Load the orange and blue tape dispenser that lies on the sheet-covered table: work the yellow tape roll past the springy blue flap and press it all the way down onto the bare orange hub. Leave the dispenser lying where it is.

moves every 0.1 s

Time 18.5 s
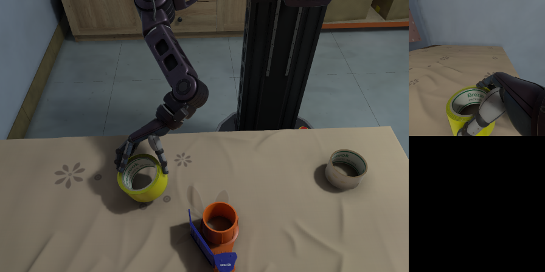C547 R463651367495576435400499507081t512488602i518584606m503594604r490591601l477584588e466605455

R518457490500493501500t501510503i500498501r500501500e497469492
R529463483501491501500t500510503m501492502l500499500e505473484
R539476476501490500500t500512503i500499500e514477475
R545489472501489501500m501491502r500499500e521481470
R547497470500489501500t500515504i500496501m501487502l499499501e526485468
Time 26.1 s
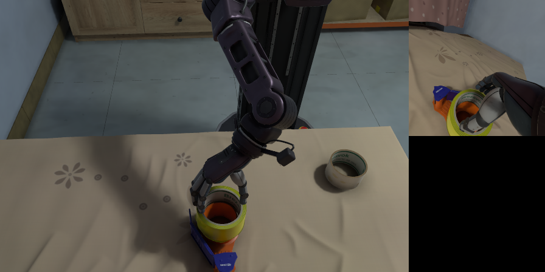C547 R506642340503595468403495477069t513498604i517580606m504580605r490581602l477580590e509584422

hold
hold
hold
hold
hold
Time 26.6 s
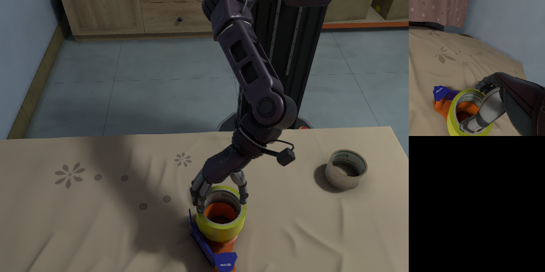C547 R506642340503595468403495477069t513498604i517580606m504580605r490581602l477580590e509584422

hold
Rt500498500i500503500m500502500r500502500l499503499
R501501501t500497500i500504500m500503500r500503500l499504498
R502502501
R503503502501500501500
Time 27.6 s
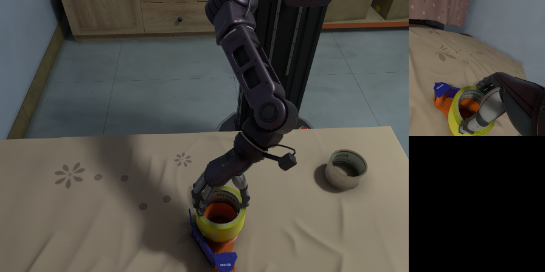C547 R507645340502595469403495477076t513495604i518584606m504584605r490584602l477582589e511586422

R501506501
R501508501
R501510501m499499500
R500510500
R501506500
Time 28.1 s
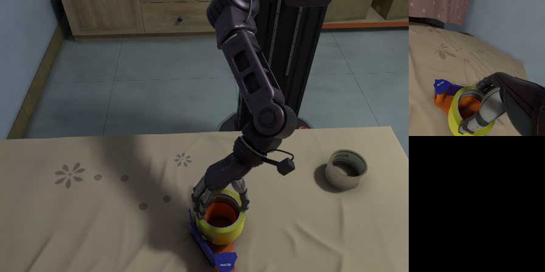C547 R507648340502595469403495477076t513495604i518584606m503584605r490584602l477582589e512588422

R501505501
R501506501r499500501
R501507501
R501507501m500499500
R501507501r499499500
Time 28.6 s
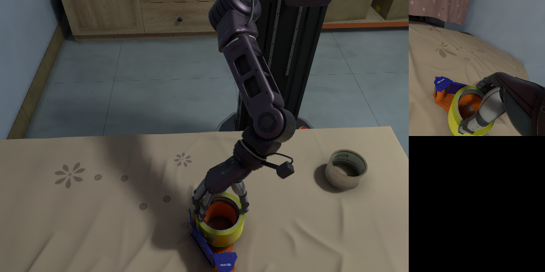C547 R507651340502595469403494477076t513495604i518584606m503583605r490585602l477582589e513590422

R501507501
R501507501
R501507501m500501501
R501507501r500497500
R501507501
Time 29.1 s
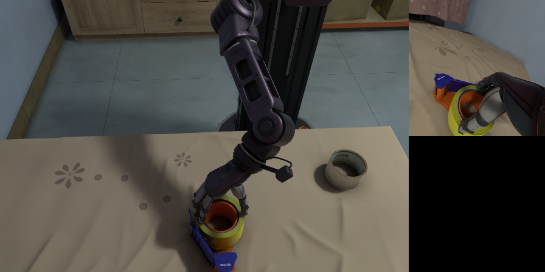C547 R507654340502595469403494477076t513495604i518584606m504583605r489585602l477582589e514592422

R500507500t499500501
R500508500m499501500r500498501
R501508501
R501510501
R501512500
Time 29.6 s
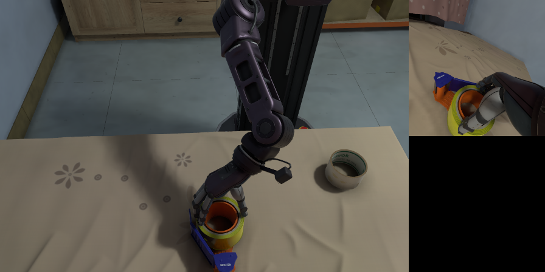C547 R507655340501595469403494477077t513494605i518584606m504584605r490584602l477582589e515594422

R501514500t499503501i500499500m499500500r499499500
R501516500t500511502i500495501m500497500r499500500
R501501499t500519502i500491501m500495500
Rt499522502i500491502m500494501
Ri500493501m500494500
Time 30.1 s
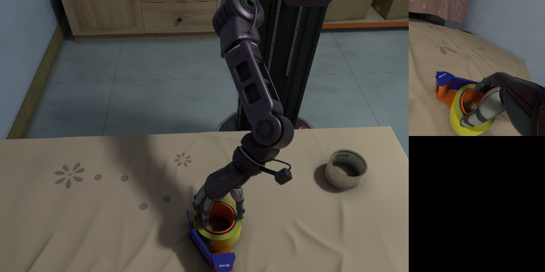C547 R507655340502595469403495477062t514504606i518575607m504582605r489584602l477583589e514594422

Rt499514500r500494500l500497502
hold
hold
Rt499507500i500503499m500496500
Rt498490498i500511498m500501500r500503501l500504498
Rt498488497r500504501
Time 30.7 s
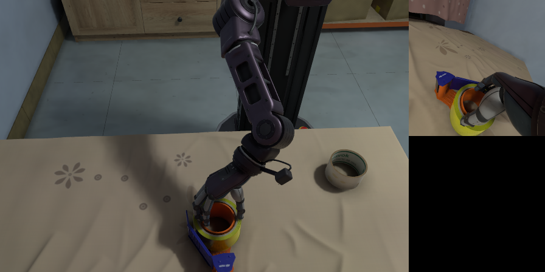C547 R507655340502595469403495477063t514504606i517576607m504582605r490580602l477580590e515594422

R500499502t498485497i500510499m499504501r500508500l500505498
R501495502t499487496r499509500
R499493501t500497500m500502500r499508499
R497494500t500503501r500501500
R495498500499500499500r500498500
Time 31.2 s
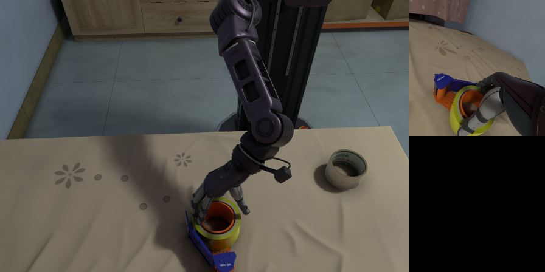C547 R506654340502595469403495477081t512490603i518586605m503586605r489589602l477585587e513592422

R494500500t500503501r500497500
R495500500
hold
hold
hold
hold
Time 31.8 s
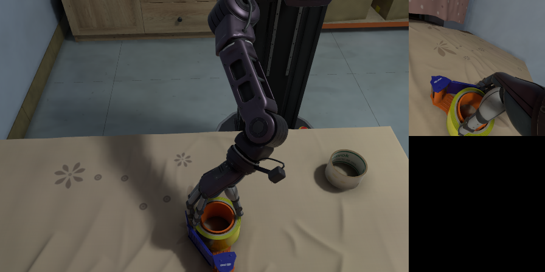C547 R504654339503595469403495477080t512493604i518586605m504586605r490586602l477585587e512592422

hold
R501500501502500500500
R502501501503500500500
R502502501504500501500
R502502501503500501500
R502503501
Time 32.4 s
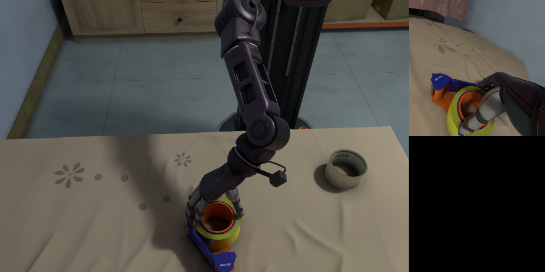C547 R505655339502596473403496477080t512493604i518586605m504586605r490586602l477585587e516595422

R501504502501500500500
R501504502
R501505501
R501507501
R501509501m499499501
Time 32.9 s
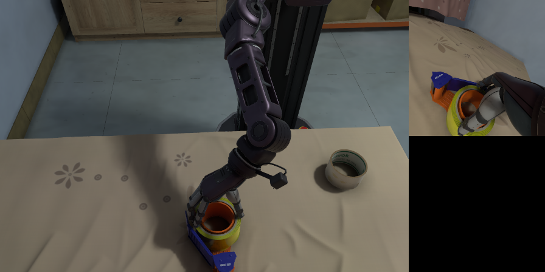C547 R505656339502596474403495477080t513493604i518586605m504587605r490586602l477585587e518596422

R500510501m498499501
R501511501m498499501
R501513501m498499501
R501515501
R500501499500500500500
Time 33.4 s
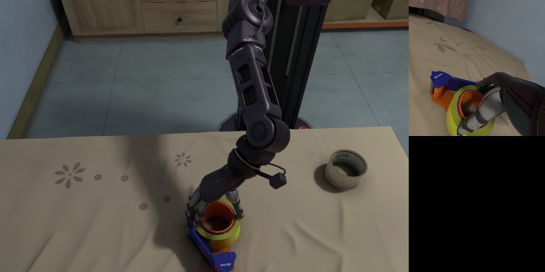C547 R504656340501596473403495477081t514492604i518586605m504586604r490586602l477585587e520598422

R501501499t497501500m497499502
hold
hold
R501503502501500499500
Rt499502500
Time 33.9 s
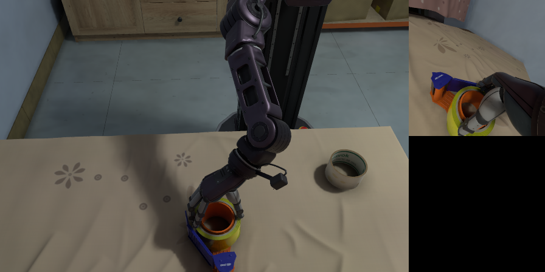C547 R504656339501596473403495477080t512493604i518586605m502586606r490586602l477585587e519596422

R501501502m500499500
R501492502
R500481502499500499500
R499468504495500497500t500499500
R499462509490500494500t501494499i500505498m501506499r500506499l500504497
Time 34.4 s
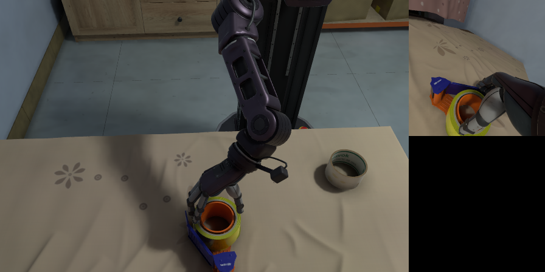C547 R504649339503596472403496477079t512494604i518586605m502585606r490586602l477585587e512590422

R497463513487500492500t501487495i500517491m501517492r500515493l500512491
R497467514486499492500t500481490i500515491m501515492r500519490l499516488
R498471513488499493500t500485491i500514491m500513492
R499475511491500494500t499491494m500508495l499507494
R499484507t501497497i500504497m500505497
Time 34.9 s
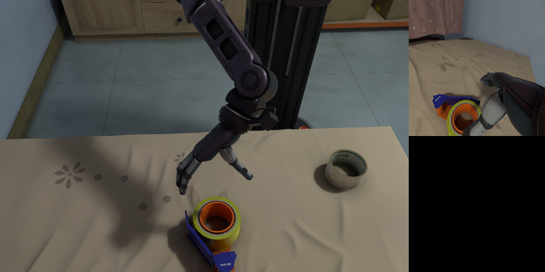C547 R503633345514587453403503477081t512475595i518603595m503603597r489605592l476601575e492576430

R500494504498500499500
R501499501
hold
hold
R502509497504500502500t500506505i500489508m500488508r500488508l501489509
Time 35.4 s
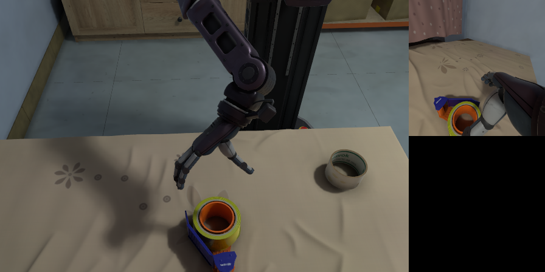C547 R503632345515586451403504477081t513474594i518605594m503606595r489606592l475601575e490575430

R503519492507500504500t500512507
R504527488511500507500i500487508m500487508r500488508l501489509
R504528488512500508500t500508504i500485506m500487504r500488504l500492505
R504529491511500508500i500487503m500488502r500488502
R503528494509501506500t500503502i500491502m500490501r500490501
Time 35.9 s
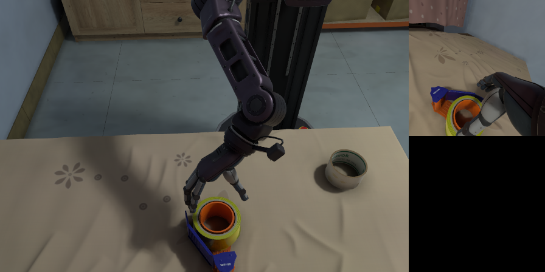C547 R504643341507593465403499477081t513486601i518588604m503588605r490589602l477586587e505585423

R502524497t500505502l499500500
R502519499t499510502m500498500l500501500
R501510501500500501500t500509502i500494501m500497500l500498501
Rt500499500i500499500m500501500l500501500
Rt500508501i500498500m500499500l500497501
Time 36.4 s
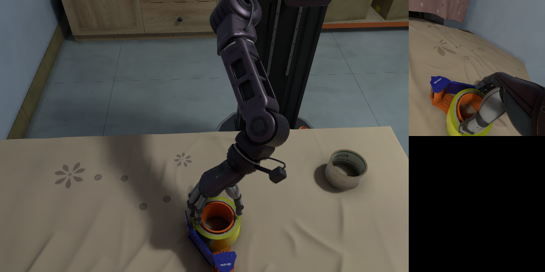C547 R504653339503596471403496477072t513495604i518578606m503580605r490582602l477583588e513592422

Rt500502500i500503499m500501500
Ri500502500
Rt500496500i500505500m500504500r500503500l500503498
R500500501
Rr500502500
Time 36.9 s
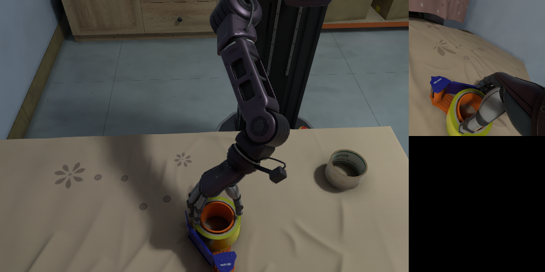C547 R504653339502596471403496477076t513495604i518584605m503584605r490584602l478580589e513592422

R501500501l499504498
hold
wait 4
R501501501
R501503501
R501505501
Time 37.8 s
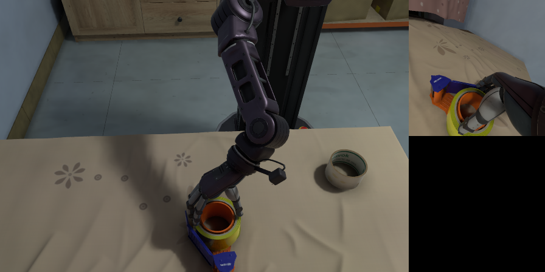C547 R504654339502596471403496477078t513494605i518584605m503584605r490585602l477582589e514593422

R501505501
R501504501
R501504501
R501505502
R501506501m500499500
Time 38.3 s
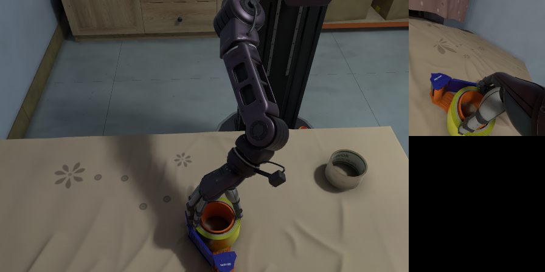C547 R504656340502596471403495477078t513494605i518584605m504585605r490585602l477582589e515595422

R501507501m499499501
R501508501
R501509501
R501510501t499501500m498498501
R501512500t498501500
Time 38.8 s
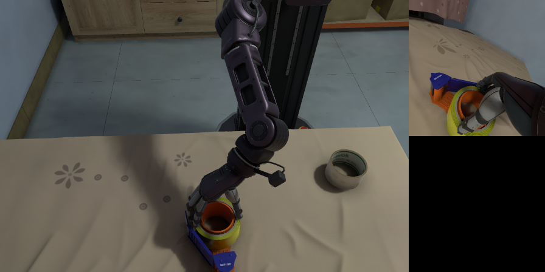C547 R504656340502595470403494477078t514494605i518584605m504585605r490585602l477582589e516596422

R501514500
R501515501
R501517501
Rt497501500m497497502
hold
Rt496502500r499500501
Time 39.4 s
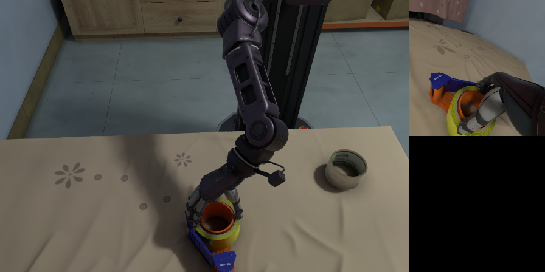C547 R504656340501595470403494478078t514494604i518584605m505585605r490585602l477582589e517597422

hold
Rm496497502
Rt495502500r499500500
Rm496496502
R501515500
R501510501t495502500
R500506501m496495502
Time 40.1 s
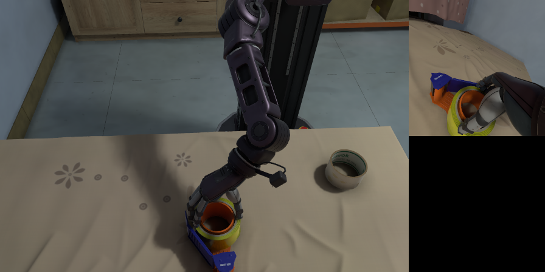C547 R504656339501595470403494478078t513495604i518584605m504586605r489585602l477583588e517596422

R500502501t495502500
R500498501
R500493502
R500492502t498502501
R501493501t502500501m500499500r501500500
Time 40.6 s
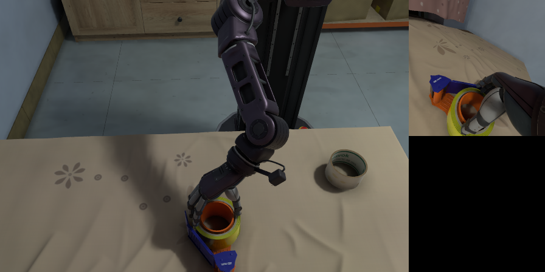C547 R504654339502596471403495477074t508496604i518584605m500581607r489585602l477583588e514593422

Rt504499500m501502499
Rt504499500m502503499
Rm502503499
Rm502502499
R501496502
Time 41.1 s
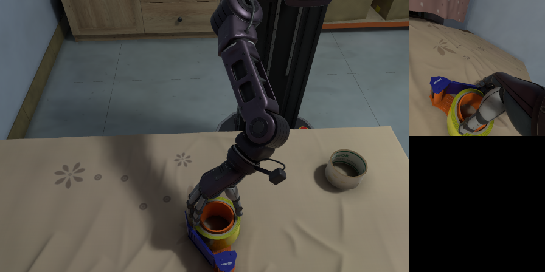C547 R504654339502596471403496477077t512495605i518584605m503584606r490585602l477583588e514593422

R501493502
R501490501
R500491501
R501492501
R501493501
